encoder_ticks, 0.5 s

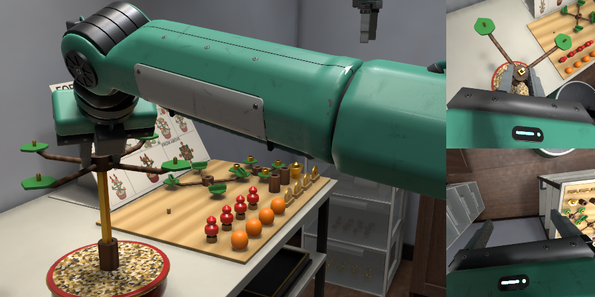R joints 155 75 -127 119 -64 105 -138, 410 -406 343, 0 0 -100, 0 100 0, 110. L joints 80 85 -72 96 -65 62 -37, 596 501 240, 50 -47 -72, -69 -73 0, 27. Torso joints 581. Base. Camera 184 998 431, 41 -87 -28, -91 -42 -1
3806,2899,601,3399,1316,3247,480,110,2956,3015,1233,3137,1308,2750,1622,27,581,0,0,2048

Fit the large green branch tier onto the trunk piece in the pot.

3806,2899,601,3399,1315,3247,479,110,2858,3019,1190,3142,1333,2623,1546,1,581,0,0,2048
